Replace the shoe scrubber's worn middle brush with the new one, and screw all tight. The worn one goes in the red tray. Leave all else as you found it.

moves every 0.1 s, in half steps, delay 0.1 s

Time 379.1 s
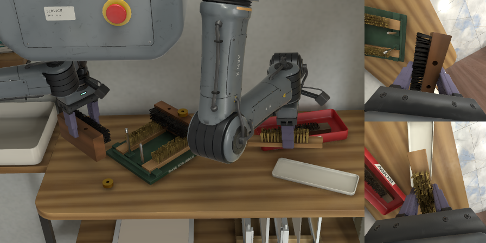C535 R551716539508600498483499401036e508653460 L426701538500600500427500431055e353648503

R395468527501468502500
R395476527501470502500
R392486526499470503500
R390496527499468503500
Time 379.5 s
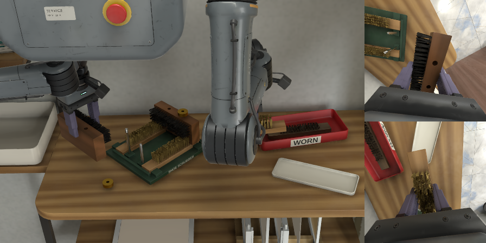C535 R528710545508600500507500400036e515652456 L426701538500600500427500431055e353648503

R388502528501468502500
R390502527501468502500
R390502527501468502500
R388502528501468502500
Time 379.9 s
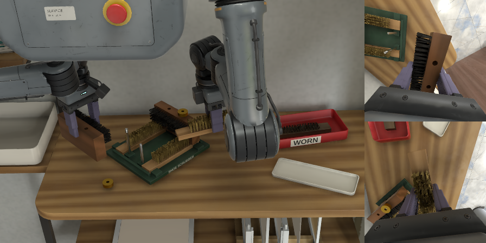C535 R503710550507600502530500405036e524655464 L426701538500600500427500431055e353648503

R390502527500468500500
R390502527500468500500
R390502527500468500500
R388502528500468500500
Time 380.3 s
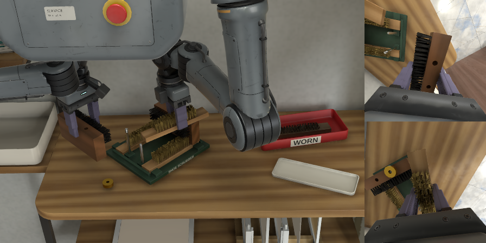C535 R479711555507600504553500415036e523658479 L426701538500600500427500431055e353648503

R394508525501470502500
R405518521499474503500
R434530516499480503500
R469540509499490503500
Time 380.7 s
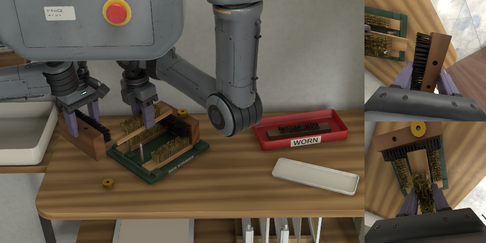C535 R460713560506600505567500426036e518659491 L426701538500600500427500431055e353648503

R494536501
R502518499
R502504499
hold
